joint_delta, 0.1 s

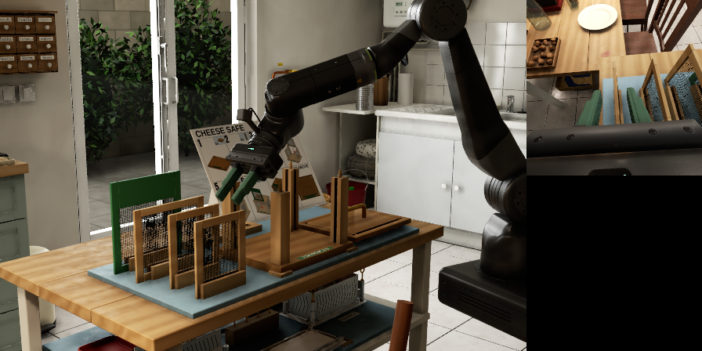R joints -67 35 74 49 42 110, 254 619 207, -23 72 -65, 95 30 -1, 36. Torso joints 461. Base. Camera -988 1237 535, 85 -48 -20, -49 -87 0

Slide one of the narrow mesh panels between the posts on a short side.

R495508494507486498500 B500500500
